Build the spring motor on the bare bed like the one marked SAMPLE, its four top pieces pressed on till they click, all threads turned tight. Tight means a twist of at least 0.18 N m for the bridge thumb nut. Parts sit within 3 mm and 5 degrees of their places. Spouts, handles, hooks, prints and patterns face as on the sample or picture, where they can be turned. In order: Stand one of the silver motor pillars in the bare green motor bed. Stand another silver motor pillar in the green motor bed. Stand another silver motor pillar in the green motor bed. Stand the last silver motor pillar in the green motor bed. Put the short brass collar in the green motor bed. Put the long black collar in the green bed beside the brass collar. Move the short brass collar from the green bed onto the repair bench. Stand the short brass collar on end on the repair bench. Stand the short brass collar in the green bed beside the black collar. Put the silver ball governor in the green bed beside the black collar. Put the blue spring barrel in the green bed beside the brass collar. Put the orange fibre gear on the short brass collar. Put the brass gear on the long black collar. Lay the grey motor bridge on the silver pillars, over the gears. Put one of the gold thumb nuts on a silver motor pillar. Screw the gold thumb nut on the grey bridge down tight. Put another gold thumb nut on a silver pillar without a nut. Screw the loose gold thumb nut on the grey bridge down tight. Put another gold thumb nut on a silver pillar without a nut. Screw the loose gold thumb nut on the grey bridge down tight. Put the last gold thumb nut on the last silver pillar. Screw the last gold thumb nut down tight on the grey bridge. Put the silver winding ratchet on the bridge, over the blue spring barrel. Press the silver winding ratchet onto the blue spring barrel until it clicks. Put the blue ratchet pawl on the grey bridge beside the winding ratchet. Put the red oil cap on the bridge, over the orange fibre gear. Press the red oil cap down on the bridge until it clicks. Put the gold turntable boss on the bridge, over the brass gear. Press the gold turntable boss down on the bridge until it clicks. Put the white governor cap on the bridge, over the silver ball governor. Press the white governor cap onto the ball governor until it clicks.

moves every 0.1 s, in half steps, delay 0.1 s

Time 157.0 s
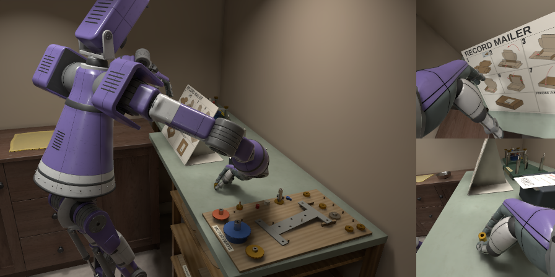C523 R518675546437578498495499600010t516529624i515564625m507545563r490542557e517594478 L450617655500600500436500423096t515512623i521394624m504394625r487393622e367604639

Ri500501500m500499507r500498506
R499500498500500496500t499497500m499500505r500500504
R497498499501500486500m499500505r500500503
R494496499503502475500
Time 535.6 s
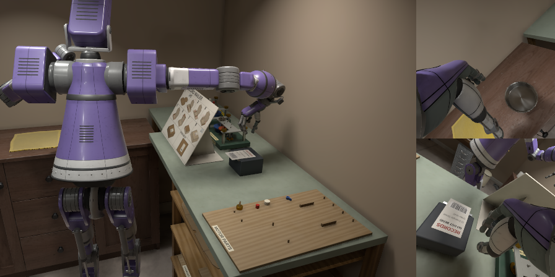C523 R554640608499600500402499481019t515530624i524564626m506564625r490540566e523574573 L342618671500600499510499401096t515512623i521394624m504394625r487393622e296605601

B449487501
B443485500
B437484501
B434483501
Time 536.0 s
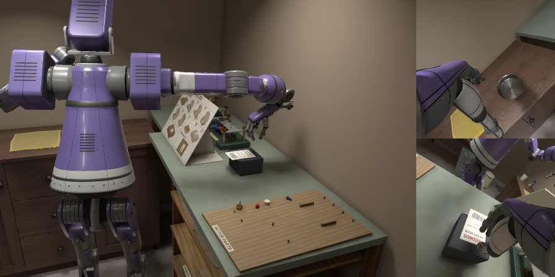C523 R561639589499600500402499481019t515530624i524564626m506564625r490540566e530574554 L349618652500600500510500401096t515512623i521394624m504394625r487393622e303605582

B430482501
B430482501
B433483501
B436484501
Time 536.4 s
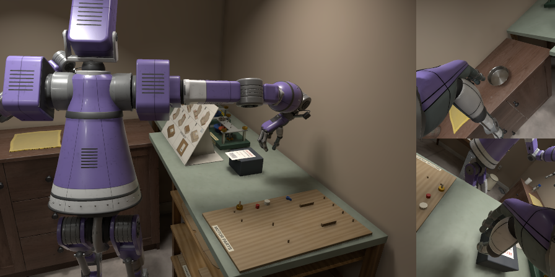C523 R571639561499600500402499481019t515530624i524564626m506564625r490540566e540574528 L359617624500600500511500401096t515512623i521394624m504394625r487393622e313605554

B441485500
B447486500
B454488501
B464491501
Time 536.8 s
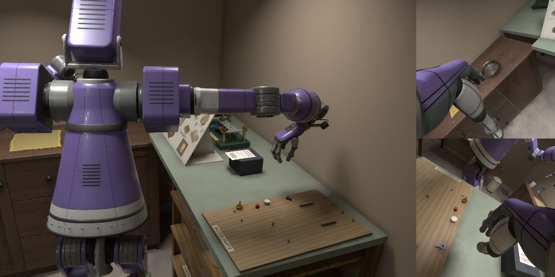C523 R580639538499600500402499481019t515530624i524564626m506564625r490540566e549574504 L367617600500600500511500401096t515512623i521394624m504394625r487393622e321605530

B474494501
B485496500
hold
hold
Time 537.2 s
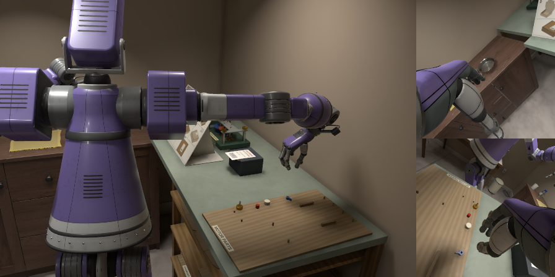C523 R584639526499600500402499481019t515530624i524564626m506564625r490540566e553574493 L371617588500600500511500401096t515512623i521394624m504394625r487393622e326605518

hold
hold
hold
hold
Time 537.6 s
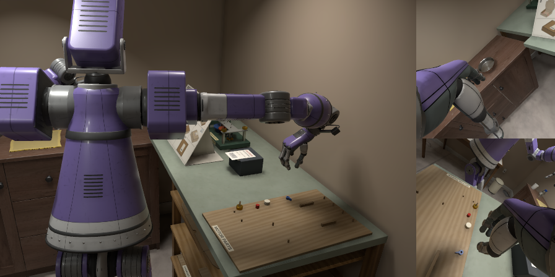C523 R584640527499600500402499481019t515530624i524564626m506564625r490540566e553574493 L371617589500600500511500401096t515512623i521394624m504394625r487393622e326605519

hold
hold
hold
R499510498e499504503 L500514500e504518502
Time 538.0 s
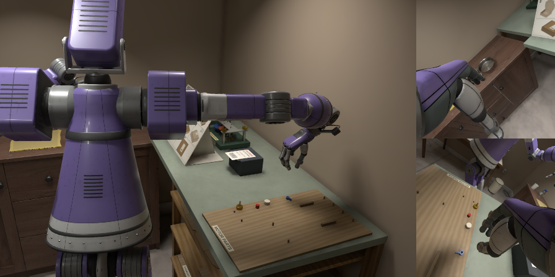C523 R584640527499600500402499481019t515530624i524564626m506564625r490540566e553574493 L372617589500600500511500401096t515512623i521394624m504394625r487393622e326605519

R501526497497500499500e499514510 L500534500497500499500e508546509
R501544497496500500500e499526514 L500556500e509572515
R500552500e498534515 L500560500497500499500e509582518
R501552502e499536510 L500552500e509578518
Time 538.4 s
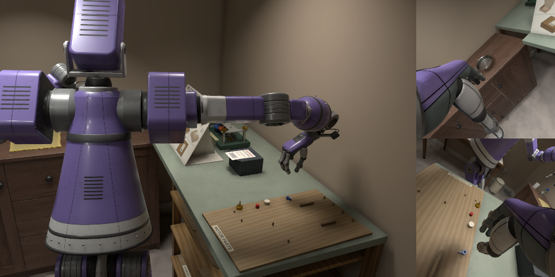C523 R584645526499600498402499481019t515530624i524564626m506564625r490540566e553577495 L372624588500600498511498401096t515512623i521394624m504394625r487393622e327613520

R500546500e500532507 L500540500e509568518
R500542500e499530506 L500536500e508562516
R500538500502500499500e498530504 L500532500503500501500e508558516
R499534503503500501500e498530501 L500528500e510556520
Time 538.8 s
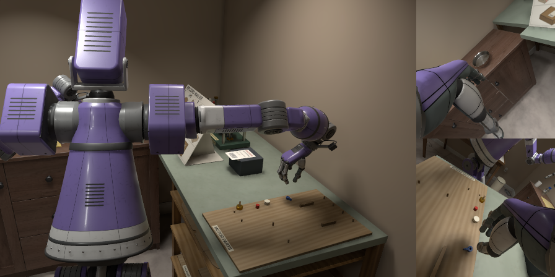C523 R584655526499600498402499481019t515530624i524564626m506564625r490540566e553584497 L372634588501600498511498401096t515512623i521394624m504394625r487393622e328628523

R501520502503500501500e499524498 L502512499503500501500e512546523
R501506502503500501500 L500500500e510524517
L500496500
hold
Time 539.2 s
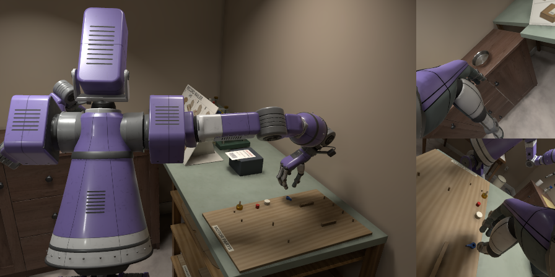C523 R584660527499600500402499481019t515530624i524564626m506564625r490540566e553589497 L372637588500600500511500401096t515512623i521394624m504394625r487393622e330637527

hold
hold
R500518500
R500534500
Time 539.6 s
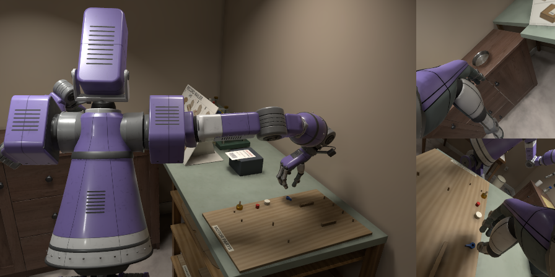C523 R584659527499600500402499481019t515530624i524564626m506564625r490540566e553589497 L372637588500600500511500401096t515512623i521394624m504394625r487393622e331637527

R499546503
R501550502499500498500
R501544502
R500534500
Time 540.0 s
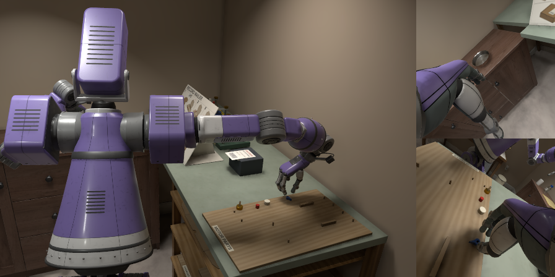C523 R584666527499600500402499481019t515530624i524564626m506564625r490540566e553593499 L372637588500600500511500401096t515512623i521394624m504394625r487393622e330637527

R500520500
hold
hold
hold
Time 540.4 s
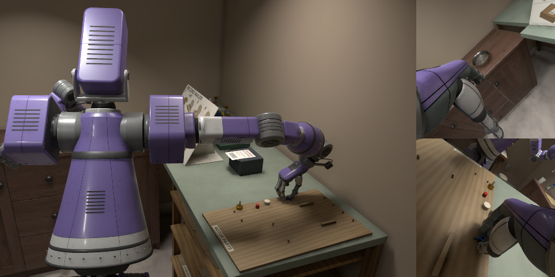C523 R584672527500600500402500481019t515530624i524564626m506564625r490540566e553596501 L372637588500600500511500401096t515512623i521394624m504394625r487393622e330637527

Ri500499500
R500504500
R501508502
R500500500
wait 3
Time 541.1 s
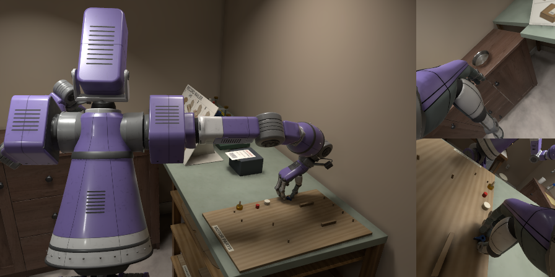C523 R584672527500600500402500481019t515530624i524563626m506564625r490540566e553596501 L372637588500600500511500401096t515512623i521394624m504394625r487393622e330637527

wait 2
Rt500499500i500499500m500499500
Rt500504500i500495500m500495500
Ri500494500
Ri500494500m500495500
Rt500503501i500494500m500495500
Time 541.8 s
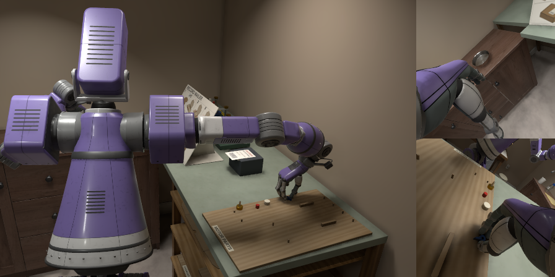C523 R584672527500600500402500481011t515533624i524559626m506559625r490540566e553596501 L372637588500600500511500401096t515512623i521394624m504394625r487393622e330637527

Rt500503501i500494500m500495500
R501504502t500499500i500498499m500495500
R501506502t500501499i500498499
Rt500507498i499495498m500498498r500500499
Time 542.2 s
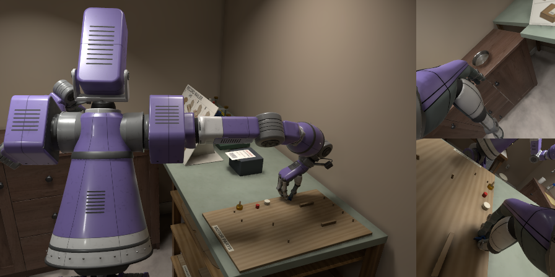C523 R584672527500600500402500481006t515533625i524555626m506555626r490540566e553596501 L372637588500600500511500401096t515512623i521394624m504394625r487393622e330637527

Rt501512497i498493498m500497498r500500497
R500506500t501515496i498493498m499496498
Rm499496498r500500497
R500508500t501513496m499495497r500500497
